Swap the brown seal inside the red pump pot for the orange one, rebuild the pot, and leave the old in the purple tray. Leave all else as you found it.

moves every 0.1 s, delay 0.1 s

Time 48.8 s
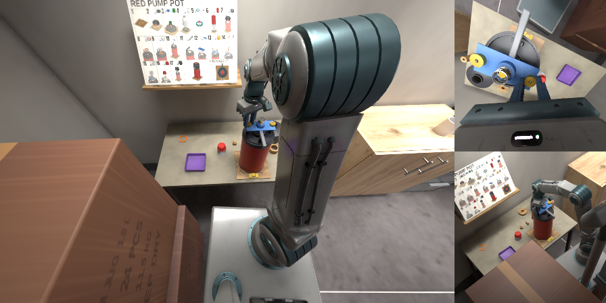C553 R525611374500600500415500448023e528515295 E502554

R500500500500452500500
R501500500500442500500
R501500500500441501500
R501500500500441501500
R501500500500441500500
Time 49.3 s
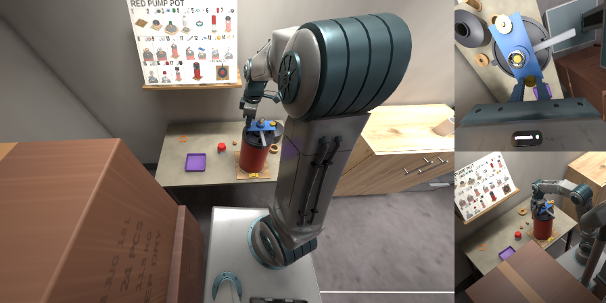C553 R525611374500600500496500400023e531515295 E502554

R500500500500441500500
R500500500500441500500
R501500500500441500500
R501500500500441500500
R500500500500441500500
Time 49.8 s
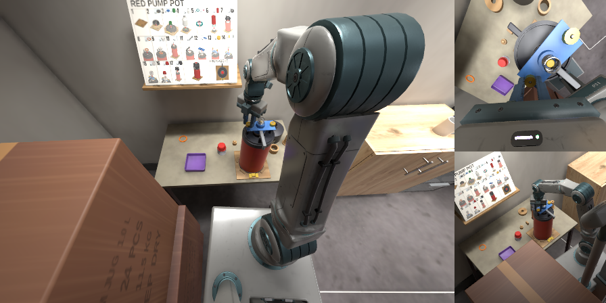C553 R525611374500600500586500449023e533514295 E502554

R500500500500441500500
R500500500500441500500
R500500500500441501500
R500500500499441501500
R500500500500441500500
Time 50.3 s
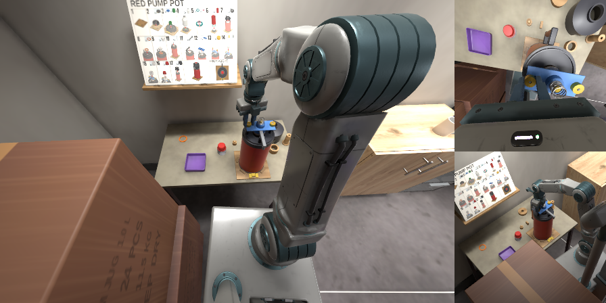C553 R525611374500600500586500551023e536514295 E502554

R500500500500441500500
R500500500500440501500
R500500500500440501500
R500500500500441500500
R500500500500441500500
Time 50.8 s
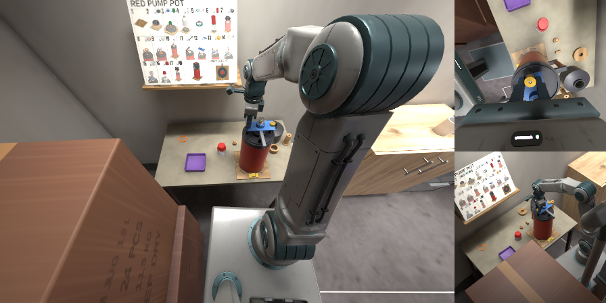C553 R525611374500600500496500600023e538514296 E502554

R500500500500441500500
R500500500500441501500
R500500500500441501500
R500500500500441501500
R500500500500445500510
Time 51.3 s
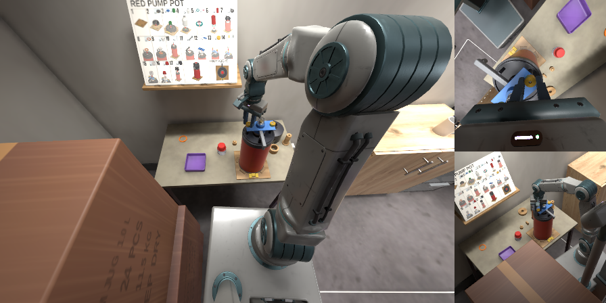C553 R525611374500600500410500544023e541515296 E502554

R500500500500465500507
R500500500500486500500
hold
R500499500500504501500
R500499499500525500500
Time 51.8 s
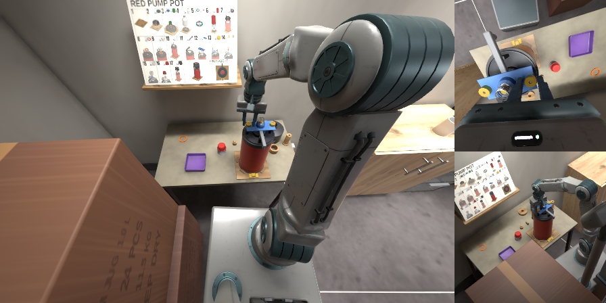C553 R525611374500600500401500515030e541515296 E502554

R500500499500546500500
R500500500500557500500
R500500501500559499500
R500500500500559499500
R500500500500559500500
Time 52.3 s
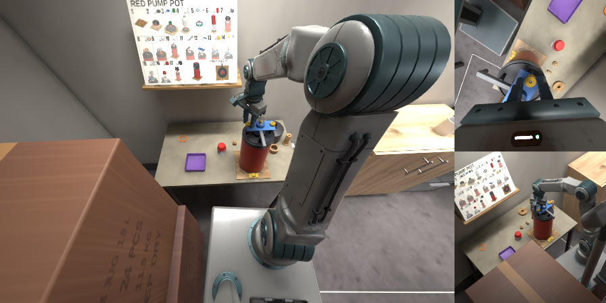C553 R525611374500600500456500590030e539514296 E502554

R500500500500559500500
R500500500500559499500
R500500500500559499500
R500500500500559500500
R501500500500559500500
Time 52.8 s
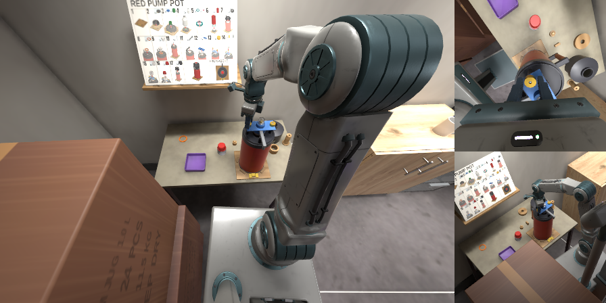C553 R525611374500600500558500581030e537514296 E502554

R500500500500559500500
R500500500500559500500
R500500500500559500500
R500500500500559500500
R500500500500559500500
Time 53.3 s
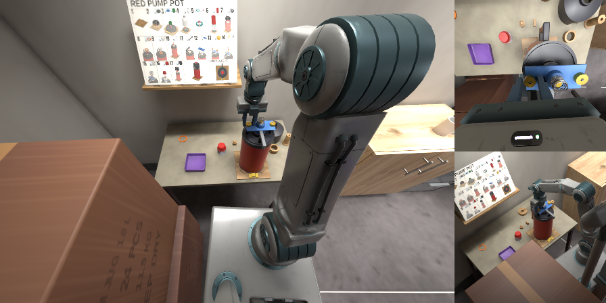C553 R525611374500600500599500488030e535514295 E502554

R500500500500559500500
R500500500499559500500e492500500
R500500500499559500500
R500500500500559499500
R501500500500559499500
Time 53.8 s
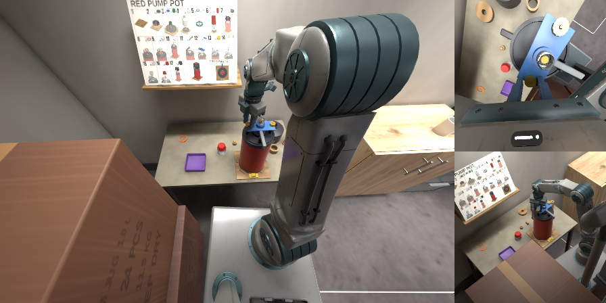C553 R525611374500600500537500407030e531515295 E502554

R500500500500559500500
R500500500500559500500
R500500500500559499500
R500500499500559499500
R500500500500555500487
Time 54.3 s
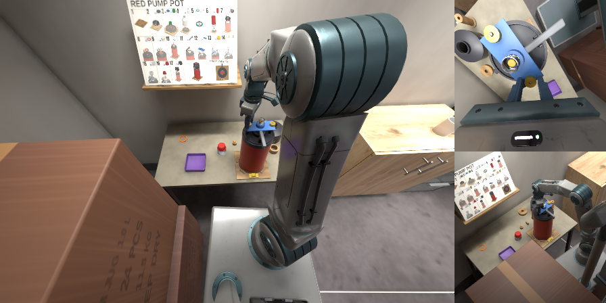C553 R525611374500600500436500423030e529515295 E502554

R500499500501535500500
hold
R500499500500502500500
hold
hold
